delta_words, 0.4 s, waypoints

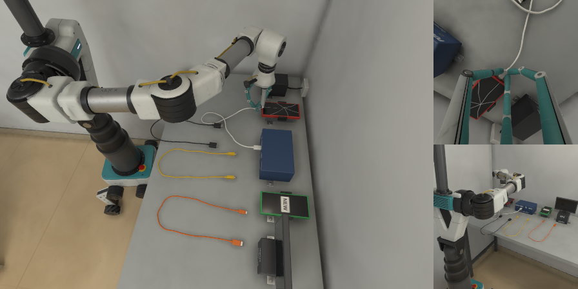R 143 732 646, -5 100 1, -8 -1 100, 8, tips 0 -12 199, 8 7 199, -4 7 197. Base. Camera 781, -3 84 53, 100 3 0

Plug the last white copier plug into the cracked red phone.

R right 9 up 1 near 1 tipaway 0 open 9t500521492i477484488m517485490 B500500500
